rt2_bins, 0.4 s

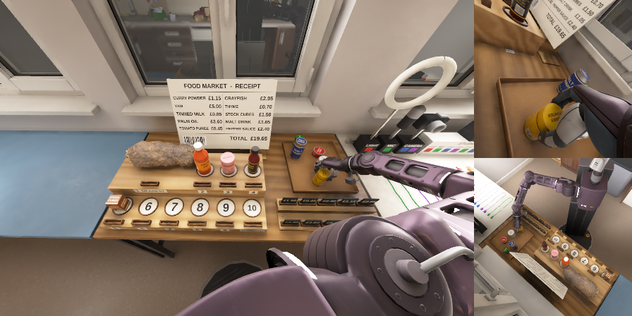R 277 -539 70, 0 0 -100, 99 10 0, 40, tips 12 13 104, 20 65 105, 5 65 105, -8 34 52, -17 33 47. Base. Head -28 51. Camera 117 -40 640, 56 -29 -77, -47 -88 0

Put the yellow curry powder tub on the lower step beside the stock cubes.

0 128 128 149 128 128 128 177 128 128 128 129 129 128 128 128 128 128 128 127 127 128 126 128 128 128 128 128
